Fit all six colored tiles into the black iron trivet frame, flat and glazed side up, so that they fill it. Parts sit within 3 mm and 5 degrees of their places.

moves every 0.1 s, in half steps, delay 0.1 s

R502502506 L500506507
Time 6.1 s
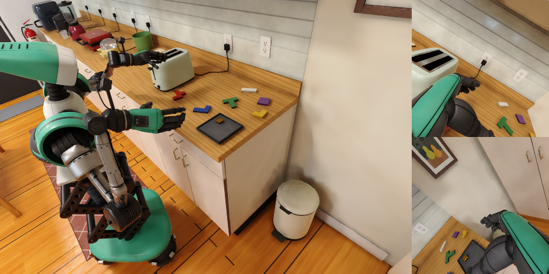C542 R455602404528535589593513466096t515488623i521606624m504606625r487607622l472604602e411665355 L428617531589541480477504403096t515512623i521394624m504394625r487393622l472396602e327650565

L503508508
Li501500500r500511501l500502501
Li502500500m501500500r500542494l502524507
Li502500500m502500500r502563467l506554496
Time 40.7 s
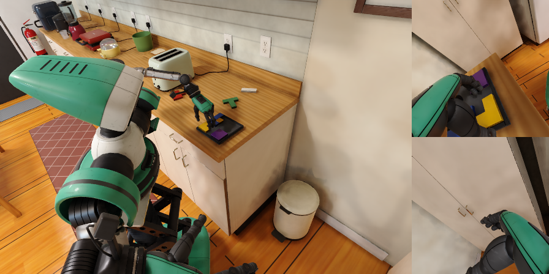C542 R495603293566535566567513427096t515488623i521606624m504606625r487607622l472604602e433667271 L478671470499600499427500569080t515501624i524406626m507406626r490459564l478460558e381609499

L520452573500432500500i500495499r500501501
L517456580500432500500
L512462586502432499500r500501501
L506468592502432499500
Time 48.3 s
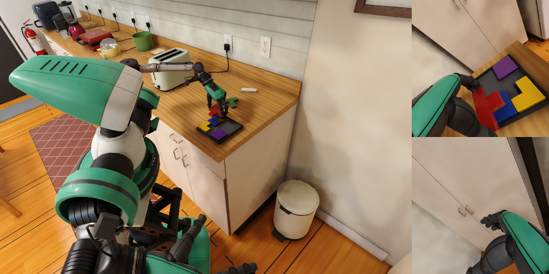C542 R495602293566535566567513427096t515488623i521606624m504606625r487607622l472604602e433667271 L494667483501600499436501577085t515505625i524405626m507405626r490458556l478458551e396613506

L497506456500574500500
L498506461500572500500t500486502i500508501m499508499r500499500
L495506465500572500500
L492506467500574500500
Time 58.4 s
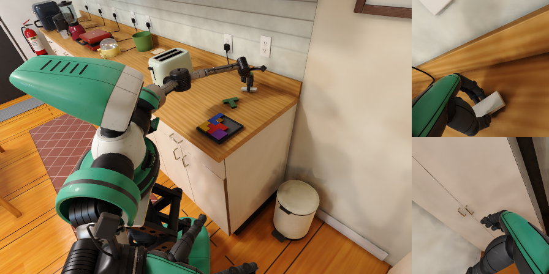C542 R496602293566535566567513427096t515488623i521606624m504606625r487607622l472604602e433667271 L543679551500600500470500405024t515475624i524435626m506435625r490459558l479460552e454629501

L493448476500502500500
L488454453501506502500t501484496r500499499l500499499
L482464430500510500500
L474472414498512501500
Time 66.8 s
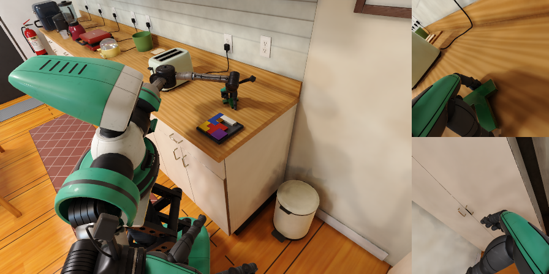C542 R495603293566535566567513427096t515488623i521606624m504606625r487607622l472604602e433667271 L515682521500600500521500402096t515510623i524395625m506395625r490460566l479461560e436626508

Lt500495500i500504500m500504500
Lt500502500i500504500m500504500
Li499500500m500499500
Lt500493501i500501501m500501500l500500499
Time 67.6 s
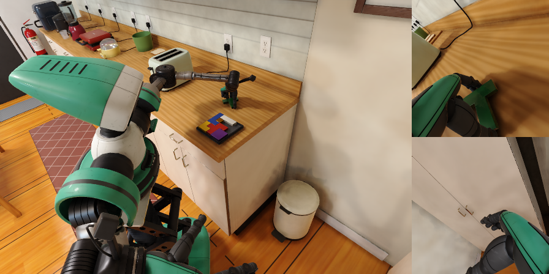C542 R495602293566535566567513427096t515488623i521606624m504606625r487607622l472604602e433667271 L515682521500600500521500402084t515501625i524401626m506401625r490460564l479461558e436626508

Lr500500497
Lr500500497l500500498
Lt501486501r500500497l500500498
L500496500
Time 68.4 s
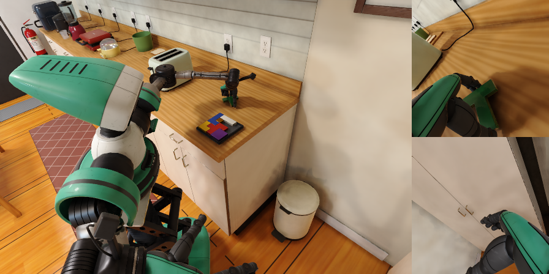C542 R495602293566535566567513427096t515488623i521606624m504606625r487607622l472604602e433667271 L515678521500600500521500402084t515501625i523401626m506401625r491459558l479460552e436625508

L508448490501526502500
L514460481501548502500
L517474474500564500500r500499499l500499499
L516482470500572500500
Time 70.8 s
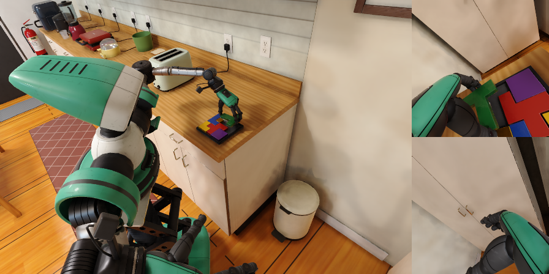C542 R495603293566535566567513427096t515488623i521606624m504606625r487607622l472604602e433667271 L507670471500600500428500569084t515501625i523401626m506401625r490458556l478458551e410619510

L494504487
hold
L500498500500500500500
hold
L500500500
L498506501
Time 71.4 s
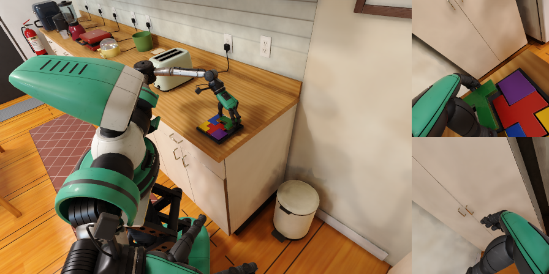C542 R495602293566535566567513427096t515488623i521606624m504606625r487607622l472604602e433667271 L506671469499600499434500575084t515501625i523401626m506401625r490458556l478458551e412619510

L497512502502502499500
L497514502
L498512501
L498508501
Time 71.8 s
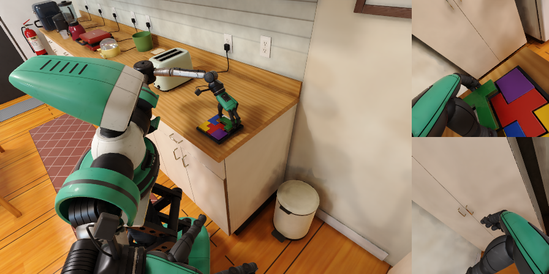C542 R495602293566535566567513427096t515488623i521606624m504606625r487607622l472604602e433667271 L505673469500600500434500575084t515501625i523401626m506401625r490458556l478458551e411619510

L500502500
hold
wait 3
L499500498
L499502498
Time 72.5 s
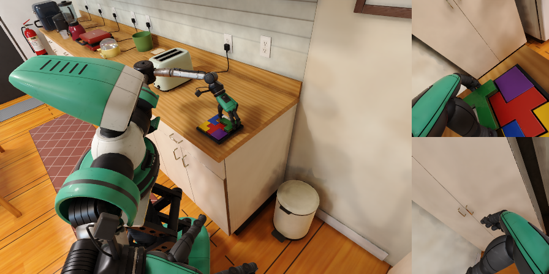C542 R495602293566535566567513427096t515488623i521606624m504606625r487607622l472604602e433667271 L505675469500600500434500575084t515501625i523401626m506401625r490458556l478458551e411619510

L500504500
L500504500
hold
hold
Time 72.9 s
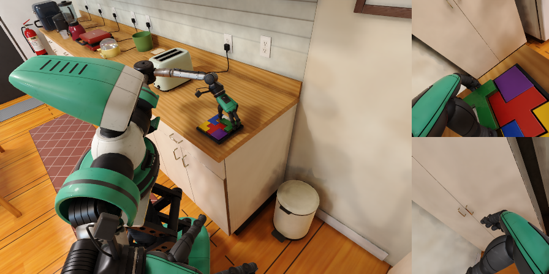C542 R495602293566535566567513427096t515488623i521606624m504606625r487607622l472604602e433667271 L505675469500600500434500575084t515501625i523401626m506401625r490458556l478458551e411619510

hold
Lt499493501i500504501m500504501
Lt500499500i500501500m500501500
Lt500501500i500499500m500499500
Lt500501500i500498500m500498500
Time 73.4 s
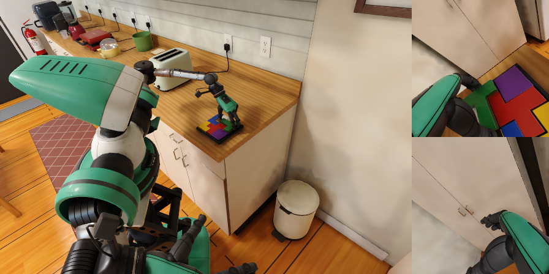C542 R495602293566535566567513427096t515488623i521606624m504606625r487607622l472604602e433667271 L505676469500600500434500575086t515502625i523401625m506401626r490458556l478458551e411619510

Lt500502500i500498500m500497500
L499500498t500503500i500497500m500497500
Lt500505500r500501502l500500503
Lt500505500r500501506l501502505
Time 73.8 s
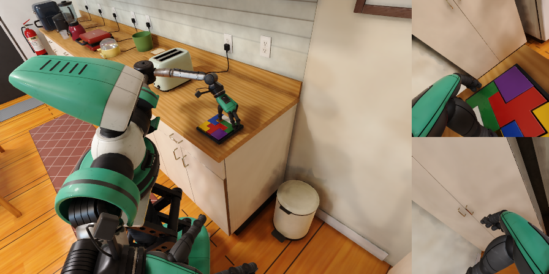C542 R495602293566535566567513427096t515488623i521606624m504606625r487607622l472604602e433667271 L505676469500600500434500575093t515505625i524397625m506398626r490458556l478458551e411619510

Lr500501505l501503505
Ll501502504
Lt500501500r500500502l500500502
Lr500500502l500500502
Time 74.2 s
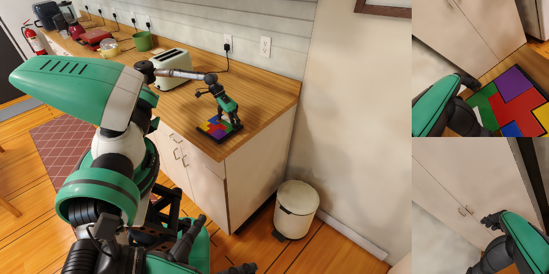C542 R495603293566535566567513427096t515488623i521606624m504606625r487607622l472604602e433667271 L505676469500600500434500575096t515509624i524397625m506397626r490459562l479461557e411619510

Lr500500502l500500502
Lr500500502
Lr500500502
L498492501r500500502
L498482501
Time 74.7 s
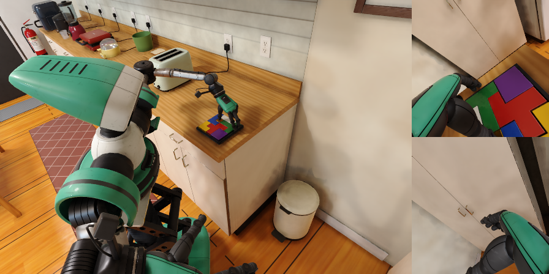C542 R495603293566535566567513427096t515488623i521606624m504606625r487607622l472604602e433667271 L505676469500600500434500575096t515509624i524397625m506397626r490459565l479461559e411619510

L499464498496498505500t500503499i500498499m500497500
L498448497486498514500
L498434497475496527500
L497422495464496539500
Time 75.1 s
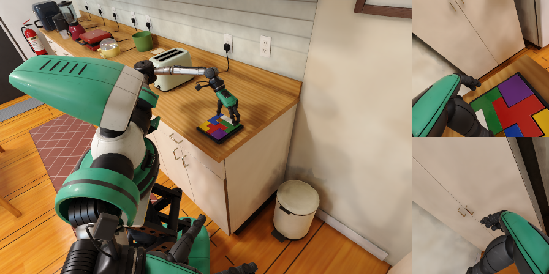C542 R495602293566535566567513427096t515488623i521606624m504606625r487607622l472604602e433667271 L504667468493600493433500575096t515512623i524395624m506395626r490459566l479461559e412619510

L494416492455494547500i500499500
L493414490452494551500
L492418491455496547500
L493428493459496542500
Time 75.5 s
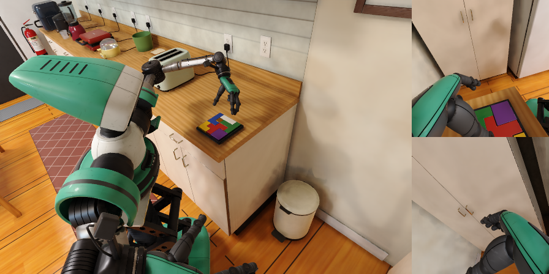C542 R495603293566535566567513427096t515488623i521606624m504606625r487607622l472604602e433667271 L502649465463585463430500572096t515512623i524394624m506394626r490459566l479461559e422620510

L494446494467496534500
L497466495477498523500
L498482497487498513500
L499492498
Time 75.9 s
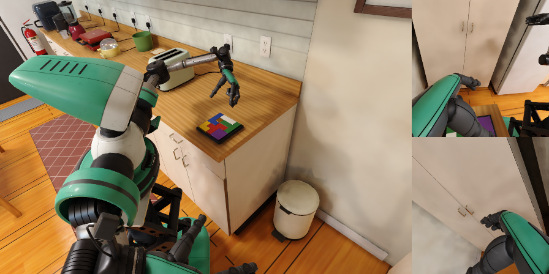C542 R495603293566535566567513427096t515488623i521606624m504606625r487607622l472604602e433667271 L501638464448566446428500570096t515512623i524394624m506394626r490459566l479461559e428621510

hold
hold
hold
hold
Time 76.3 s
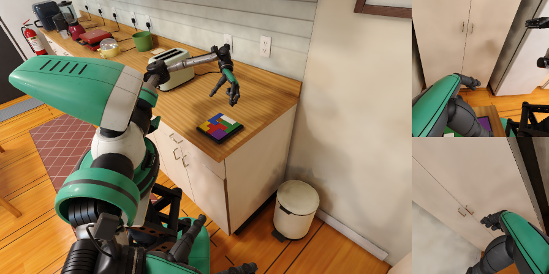C542 R495602293566535566567513427096t515488623i521606624m504606625r487607622l472604602e433667271 L500637463447565445428500570096t515512623i524394624m506394626r490459566l479461559e428621510

hold
hold
hold
hold
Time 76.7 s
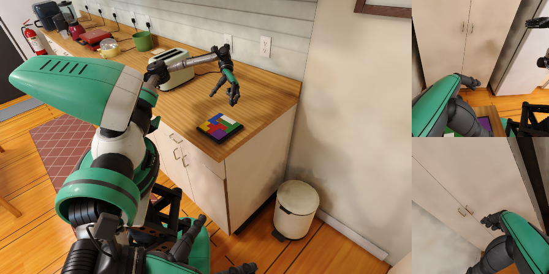C542 R495602293566535566567513427096t515488623i521606624m504606625r487607622l472604602e433667271 L501638463447565445428500570096t515512623i524394624m506394626r490459566l479461559e428621510

done
